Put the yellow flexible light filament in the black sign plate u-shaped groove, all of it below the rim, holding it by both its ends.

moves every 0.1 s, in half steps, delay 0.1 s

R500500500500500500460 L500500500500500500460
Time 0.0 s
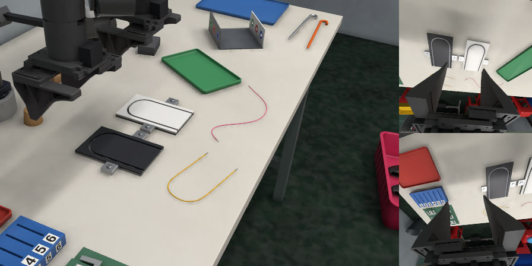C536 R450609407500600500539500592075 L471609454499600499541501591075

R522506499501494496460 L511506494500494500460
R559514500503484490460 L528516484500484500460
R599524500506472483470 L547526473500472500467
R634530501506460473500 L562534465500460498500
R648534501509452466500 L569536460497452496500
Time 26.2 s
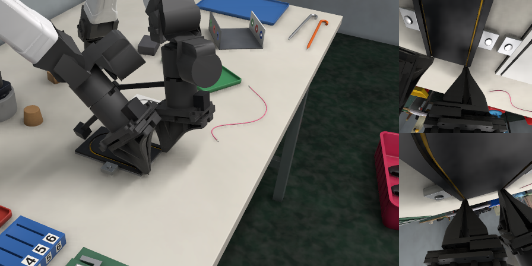C536 R488646413567572481538488591001 L494646428510597476538519590002

hold
R500506502500498500515 L510502497499498494515
L508502499
hold
hold
hold
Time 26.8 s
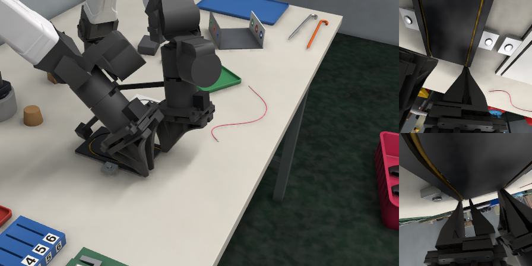C536 R488646413568571482538487592016 L494646428510596475539519590002

hold
hold
hold
hold
hold
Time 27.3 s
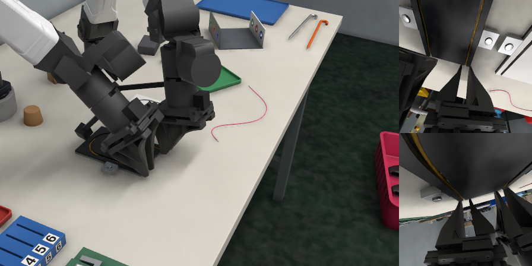C536 R488646413568571482538487592016 L494646428511596475539519590017

hold
hold
R501492496
R504480487
R499476468
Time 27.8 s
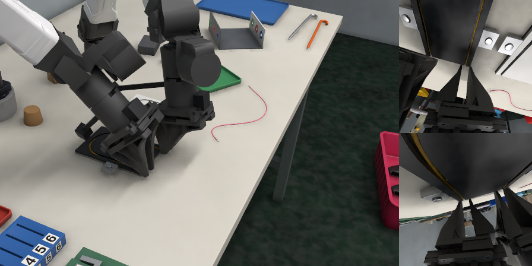C536 R488646413568571482538487592016 L494646428511596475539519590017

R490476445
R473488423
R463498412
R471500436
R485498466
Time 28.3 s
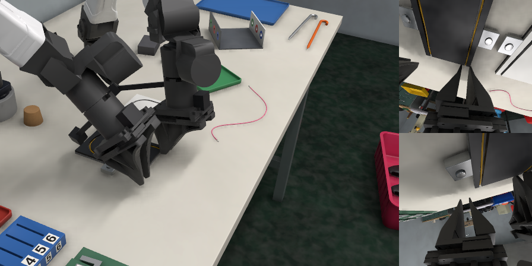C536 R486642402567572479541488591016 L494646428511596475539519590017

hold
hold
R507484503 L508488497
R506470501 L512472496
R506448497 L521446503
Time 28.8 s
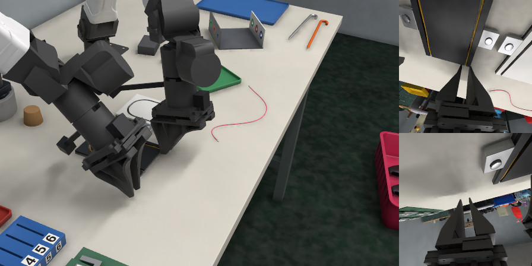C536 R484643397566572481539489591016 L494646428511596475539519590017

R501432492 L527424518
R494424489 L533408544
R486428488 L534404566
R482446488 L525420573
R478464489 L512440567
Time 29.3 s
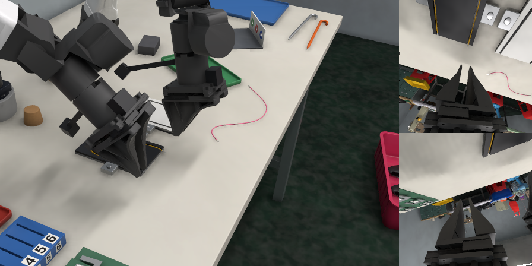C536 R487629396570569482538485591016 L501633429515595472537521591017

L499464551
R481496495 L492482531
R486502498
hold
hold
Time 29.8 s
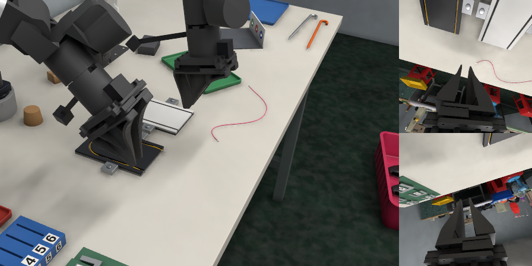C536 R485625394568571481538487591016 L504625438514596475537518591017

hold
hold
hold
hold
hold
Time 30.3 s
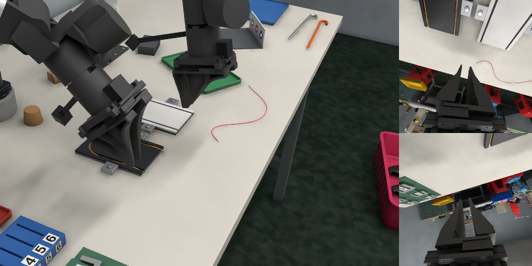C536 R484625394568571481538488591016 L504625438513596476537518591017

hold
hold
hold
hold
hold
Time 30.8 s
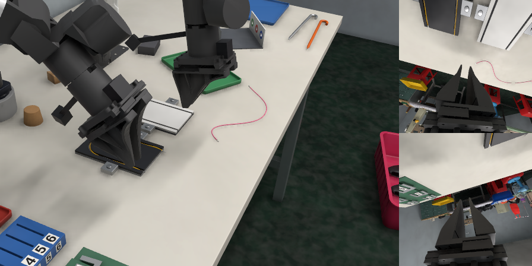C536 R484625394568571481538488591016 L504625438513596476537518591017

done
